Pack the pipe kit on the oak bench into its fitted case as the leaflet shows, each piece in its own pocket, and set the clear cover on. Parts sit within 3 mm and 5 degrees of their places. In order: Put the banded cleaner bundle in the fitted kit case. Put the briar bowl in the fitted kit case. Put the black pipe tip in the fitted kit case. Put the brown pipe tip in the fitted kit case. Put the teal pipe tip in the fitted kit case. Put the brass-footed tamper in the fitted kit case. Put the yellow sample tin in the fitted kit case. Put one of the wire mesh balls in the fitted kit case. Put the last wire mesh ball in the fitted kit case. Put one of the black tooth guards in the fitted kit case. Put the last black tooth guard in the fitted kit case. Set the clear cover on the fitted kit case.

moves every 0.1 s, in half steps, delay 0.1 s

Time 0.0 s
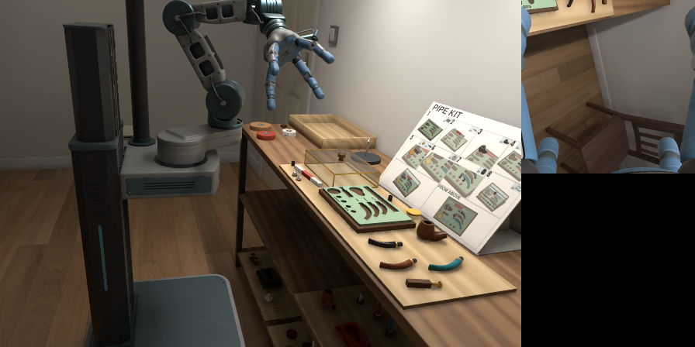C521 R527531493534562429433463436160t500407658i593500658m500593658r407500658e444500558

hold
B498500497
B494500489
B489500478
R499500498 B483501466
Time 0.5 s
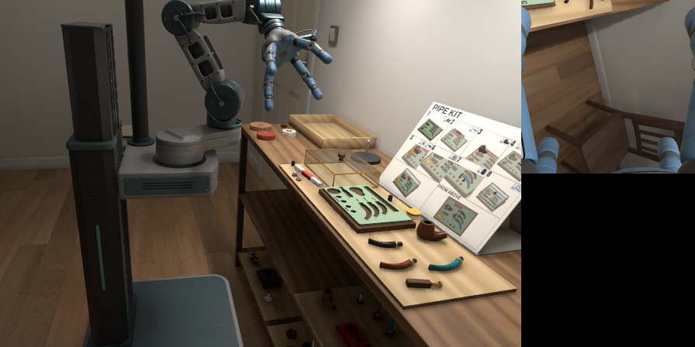C521 R524531490532562428431463437160t500407658i593500658m500593658r407500658e443500558

B477501456
B473501449
B469502442
R499500498 B465502434
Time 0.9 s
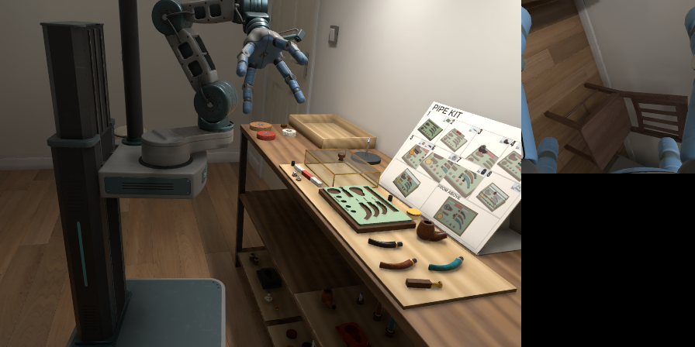C521 R508531476522562425423463447160t500407658i593500658m500593658r407500658e438500554

B462502430
B461503427
B460503424
B459503425
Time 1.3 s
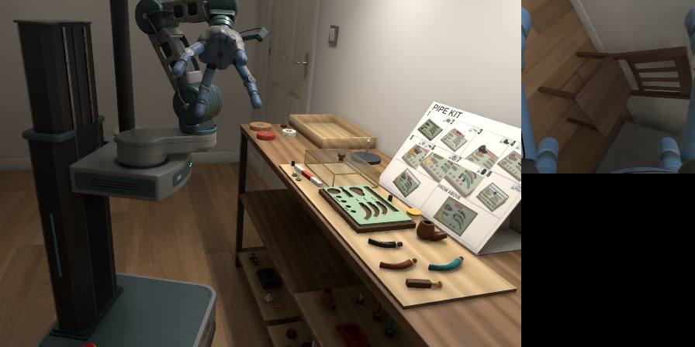C521 R478531458504562422413463466160t500407658i593500658m500593658r407500658e428501550

B459503426
B461503428
B464503432
B467502438
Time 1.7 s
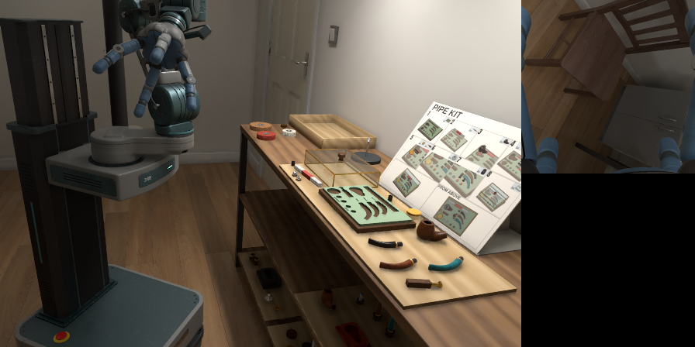C521 R444531447486562423408463487160t500407658i593500658m500593658r407500658e416501549

B470502446
B474501454
B479501462
R503500501 B485501471
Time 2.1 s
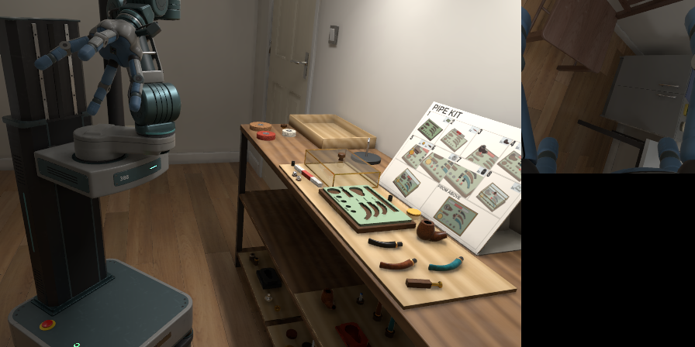C521 R419531444474562426407464502160t500407658i593500658m500593658r407500658e407501549

B490501481
B496501492
R503500501 B503500492
B510500481
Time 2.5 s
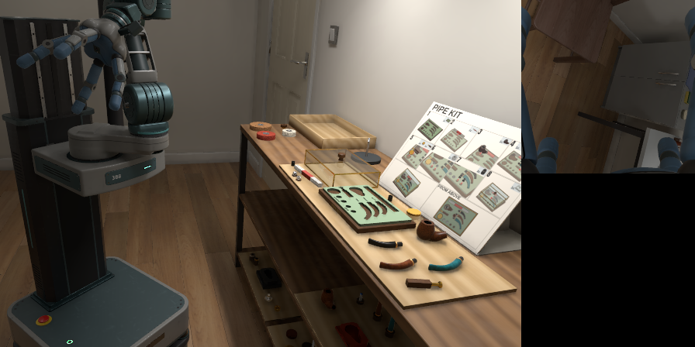C521 R411531445471562427407464506160t500407658i593500658m500593658r407500658e404501550

R501500497 B518500465
B524499452
B529499440
B533498432
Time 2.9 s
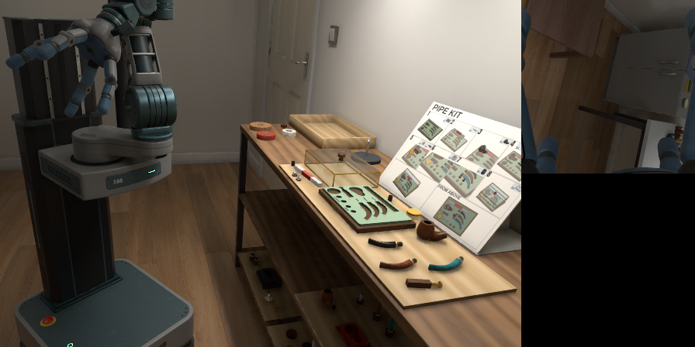C521 R409531436463562431408463517160t500407658i593500658m500593658r407500658e411500543

R499500498 B536498427
B538497425
B538497426
B536498430
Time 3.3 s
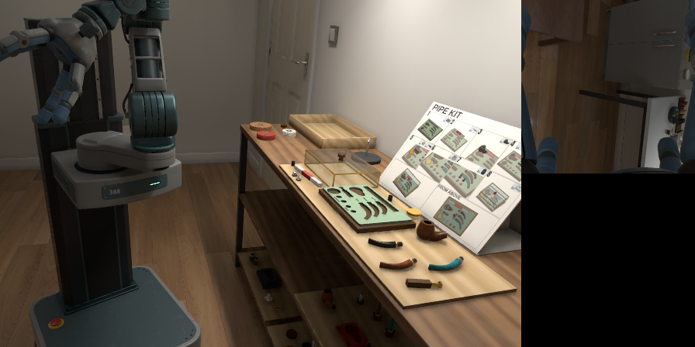C521 R398531420448562441414463536160t500407658i593500658m500593658r407500658e424500524

B532498438
B528498445
B522499457
B515499472
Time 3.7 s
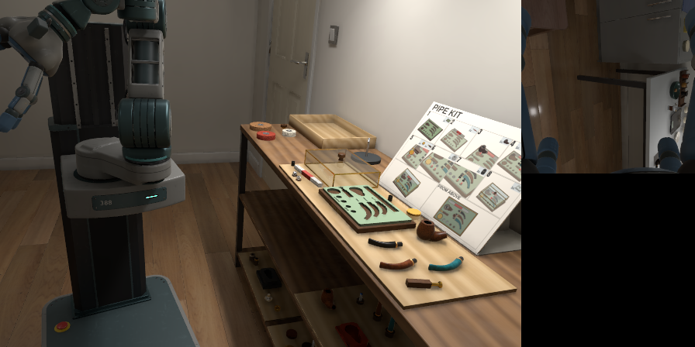C521 R388531408439562451422463551160t500407658i593500658m500593658r407500658e433500505

B508499486
R503500501 B503499499
R503500501 B503499510
B506500519
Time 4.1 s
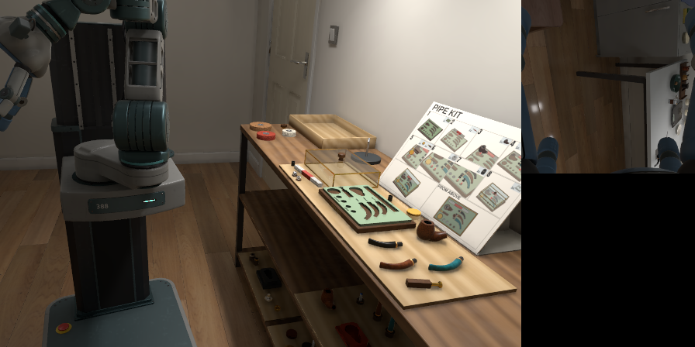C521 R386531406437562453424463554160t500407658i593500658m500593658r407500658e434500499

B509500526
B511500533
B514500540
R502500499 B517500547
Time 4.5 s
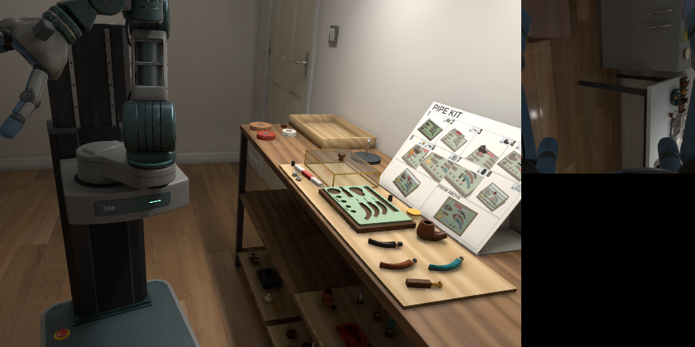C521 R396531401441562448420463547160t500407658i593500658m500593658r407500658e436500499

B520500553
B522501560
B524501566
B526501570
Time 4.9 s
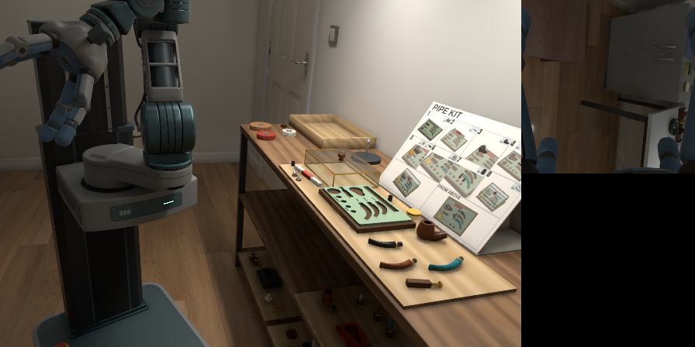C521 R418531394451562439413463533160t500407658i593500658m500593658r407500658e441500497

B527502574
B528502579
R501500502 B529502580
B530502581
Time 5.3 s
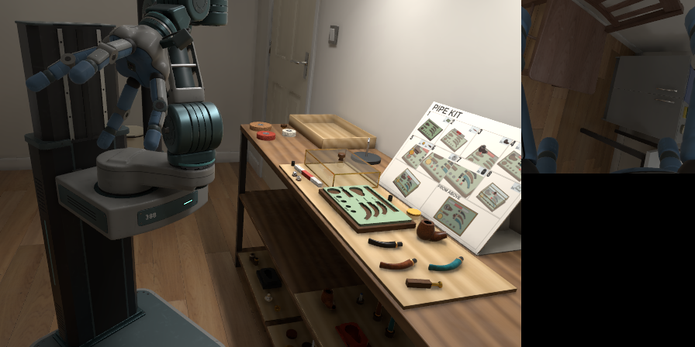C521 R449531391466562429408463513160t500407658i593500658m500593658r407500658e447500496

B531502583
B531503583
B530503582
B529503578
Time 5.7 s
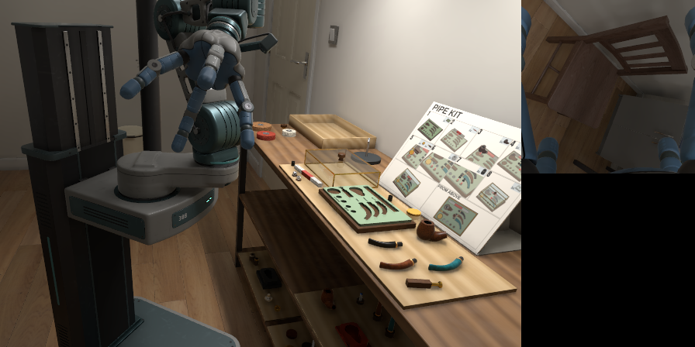C521 R483531395485562423408463489160t500407658i593500658m500593658r407500658e455500497

B528502575
B527502572
B526502569
B525502564
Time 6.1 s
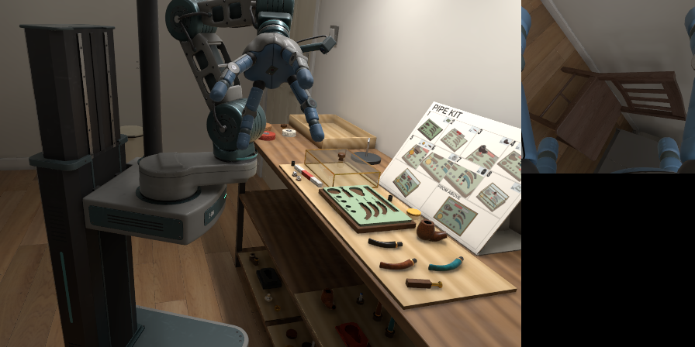C521 R512531407503562422413463468160t500407658i593500658m500593658r407500658e461500499

B523502558
B520502552
B517501546
B515501538
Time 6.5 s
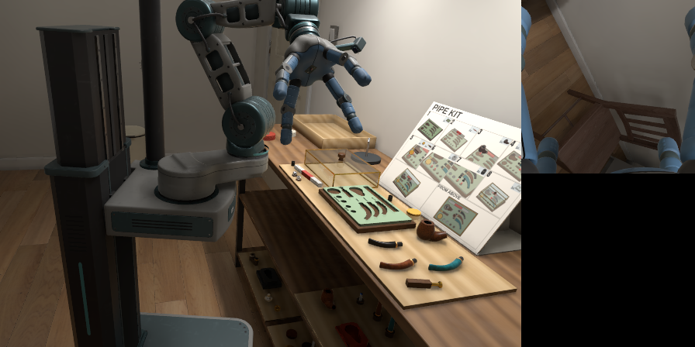C521 R533531421517562423420463453160t500407658i593500658m500593658r407500658e466500502

R499500498 B512501532
B509501525
B507501518
R499500498 B504501510
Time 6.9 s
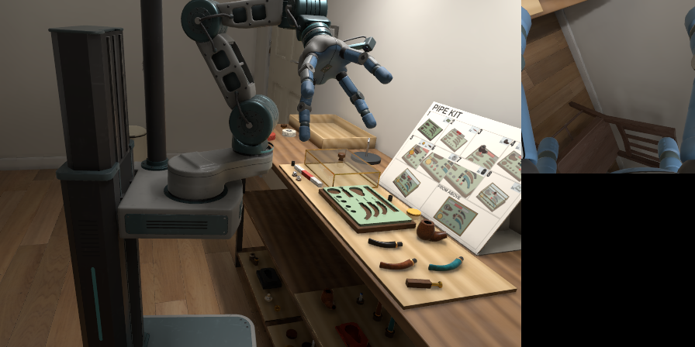C521 R542531429524562425425463446160t500407658i593500658m500593658r407500658e468500504

hold
hold
hold
hold
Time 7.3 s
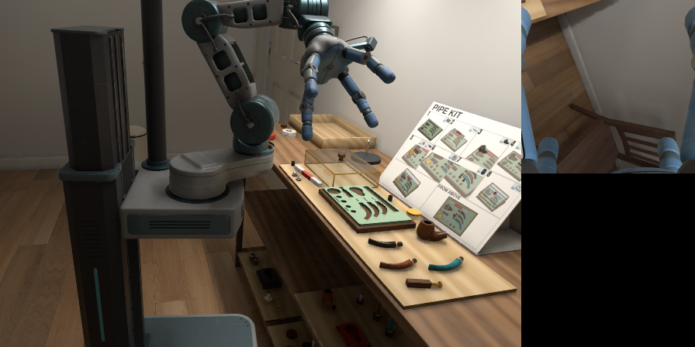C521 R543531429525562426425463445160t500407658i593500658m500593658r407500658e469500505

R518492516508498499500t500511500i490500500m500490500r510500500 B500500500
R541484532519494498500t500512500i488500500m500488500r512500500
R563476548531492497500t500511500i489500500m500489500r511500500
R575470561537490494500t500511499i490500499m500490499r510500499
